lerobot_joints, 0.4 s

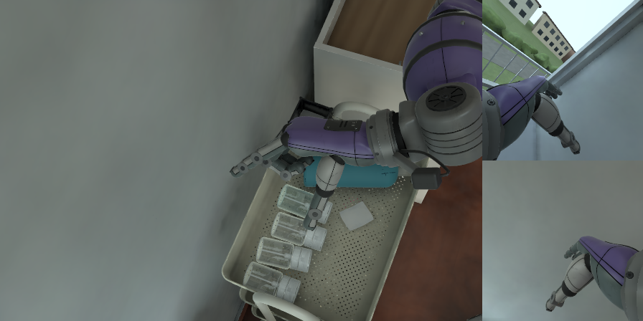R joints 32 79 10 141 41 -86 106, 437 -341 1296, 72 20 -67, 52 -79 32, 66, tips 15 -8 124, 15 101 125, 6 44 74, -10 40 66. L joints 46 -14 -15 131 -9 -85 87, 516 15 1304, 65 -74 -15, -74 -67 7, 96, tips 15 12 123, 21 -106 124, 4 -106 125, -13 -107 122. Torso joints 516. Camera 484 -109 1979, -3 -39 -92, -92 37 -12
{"right_j1.pos": 32.0, "right_j2.pos": 79.4, "right_j3.pos": 9.6, "right_j4.pos": 140.7, "right_j5.pos": 41.2, "right_j6.pos": -86.3, "right_j7.pos": 106.1, "right_grip.pos": 69, "right_thumb_x.pos": 15.2, "right_thumb_y.pos": -8.2, "right_thumb_z.pos": 124.2, "right_index_x.pos": 15.4, "right_index_y.pos": 101.2, "right_index_z.pos": 125.1, "right_middle_x.pos": 5.8, "right_middle_y.pos": 44.0, "right_middle_z.pos": 74.2, "right_ring_x.pos": -9.8, "right_ring_y.pos": 40.2, "right_ring_z.pos": 66.2, "left_j1.pos": 45.9, "left_j2.pos": -14.1, "left_j3.pos": -14.8, "left_j4.pos": 130.9, "left_j5.pos": -9.2, "left_j6.pos": -85.2, "left_j7.pos": 87.1, "left_grip.pos": 100, "left_thumb_x.pos": 15.1, "left_thumb_y.pos": 12.0, "left_thumb_z.pos": 123.1, "left_index_x.pos": 21.1, "left_index_y.pos": -105.6, "left_index_z.pos": 124.2, "left_middle_x.pos": 4.0, "left_middle_y.pos": -106.2, "left_middle_z.pos": 125.3, "left_ring_x.pos": -12.5, "left_ring_y.pos": -106.9, "left_ring_z.pos": 121.5, "t1.pos": 516.4}

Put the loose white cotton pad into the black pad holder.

{"right_j1.pos": 13.3, "right_j2.pos": 72.7, "right_j3.pos": 13.9, "right_j4.pos": 139.9, "right_j5.pos": 33.5, "right_j6.pos": -78.4, "right_j7.pos": 88.5, "right_grip.pos": 67, "right_thumb_x.pos": 15.2, "right_thumb_y.pos": -7.6, "right_thumb_z.pos": 124.1, "right_index_x.pos": 15.4, "right_index_y.pos": 100.6, "right_index_z.pos": 124.8, "right_middle_x.pos": 5.9, "right_middle_y.pos": 43.7, "right_middle_z.pos": 74.5, "right_ring_x.pos": -9.8, "right_ring_y.pos": 40.2, "right_ring_z.pos": 66.8, "left_j1.pos": 46.0, "left_j2.pos": -14.1, "left_j3.pos": -14.8, "left_j4.pos": 130.9, "left_j5.pos": -9.2, "left_j6.pos": -85.3, "left_j7.pos": 87.0, "left_grip.pos": 100, "left_thumb_x.pos": 15.0, "left_thumb_y.pos": 12.0, "left_thumb_z.pos": 123.1, "left_index_x.pos": 21.1, "left_index_y.pos": -105.6, "left_index_z.pos": 124.2, "left_middle_x.pos": 4.0, "left_middle_y.pos": -106.2, "left_middle_z.pos": 125.3, "left_ring_x.pos": -12.6, "left_ring_y.pos": -106.9, "left_ring_z.pos": 121.5, "t1.pos": 516.3}
